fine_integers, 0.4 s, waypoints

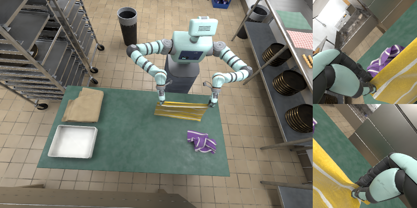R 579 -268 230, 14 1 -99, 99 3 14, 0, tips 14 29 106, 18 42 105, 3 43 106. L 592 90 230, 14 0 -99, -99 3 -14, 0, tips 12 -32 105, 18 -42 106, 5 -42 105. Base. Camera 1022 -376 1147, -43 7 -90, 2 100 7
57906,-26844,23010,21226,21850,1536,28,1378,2921,10566,1786,4159,10531,320,4260,10556,59236,9047,23045,-21182,21805,-1550,0,1153,-3193,10531,1829,-4221,10555,458,-4246,10531,0,0,0

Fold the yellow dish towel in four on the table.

60252,-24433,27235,20704,21829,1997,0,1485,5412,9581,1592,2679,9897,444,3529,10207,60773,11598,27197,-21105,21367,-2065,0,1482,-5556,9547,1621,-2781,9873,438,-3574,10171,3,-8,2
